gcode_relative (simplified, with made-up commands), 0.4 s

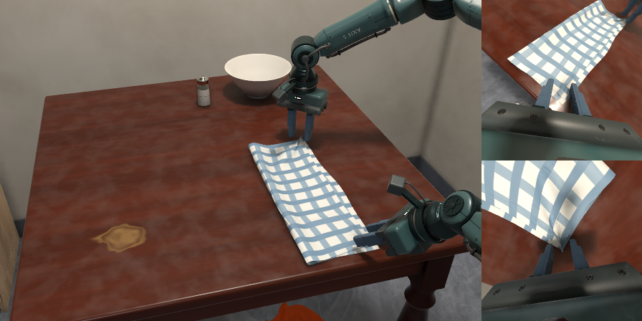R 414 -611 25, 0 2 -100, 72 -70 -1, 32. L 418 -233 27, 38 -64 -67, -86 -52 0, 32. Camera 806 380 664, -20 -80 -56, -97 24 -1

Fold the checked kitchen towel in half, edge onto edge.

T1 G91 G1 X7.5 Y-19.6 Z3.0
T2 G91 G1 X10.7 Y15.7 Z3.5
